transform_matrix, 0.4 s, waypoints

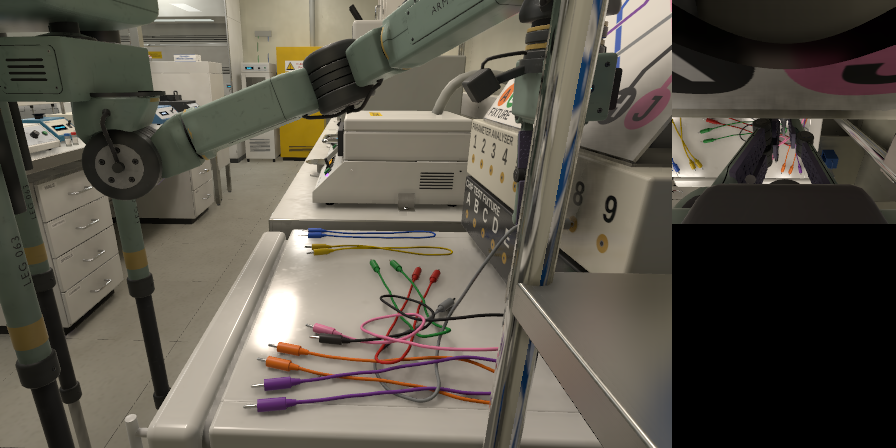R 798 -190 183, 5 1 -100, 9 -100 -1, 10. Base. Camera 638 -609 309, -12 94 -33, 99 13 0
matrix: 0.995 0.086 0.046 0.798 0.086 -0.996 0.009 -0.190 0.047 -0.005 -0.999 0.183; gripper: 0.010
base: 0.000 0.000 0.000

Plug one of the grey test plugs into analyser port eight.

matrix: 0.995 0.088 0.054 0.807 0.088 -0.996 0.006 -0.190 0.054 -0.001 -0.999 0.182; gripper: 0.000
